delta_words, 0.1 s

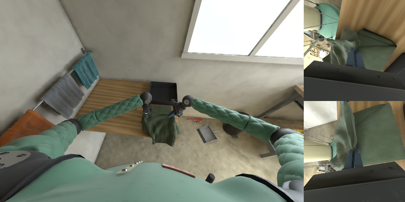R 148 758 431, -58 81 -13, -2 15 99, 4. L -45 760 428, 0 99 -15, -1 15 99, 4. Base. Head 6 52. Camera 1685, 0 79 61, 100 0 0

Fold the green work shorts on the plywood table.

R down 12 away 15 tipnear 1 close 4 L left 1 down 12 away 14 tipnear 1 open 2 B500500500
